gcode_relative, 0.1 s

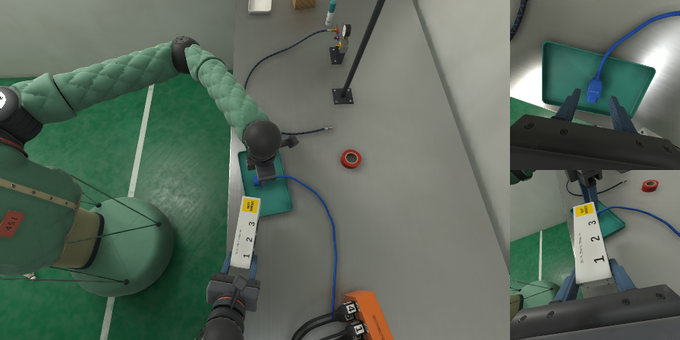R 761 -95 101, 7 77 -64, 100 -10 0, 52. L 803 154 67, -1 0 -100, 25 -97 0, 52. Camera 828 -141 797, -6 39 -92, 100 6 -4

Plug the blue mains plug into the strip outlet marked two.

T1 G91 G1 X0.0 Y0.2 Z0.0 A0.0 B0.0 C0.0 S38.0
T2 G91 G1 X-0.8 Y-0.7 Z-8.9 A0.1 B-0.3 C-0.5 S52.0
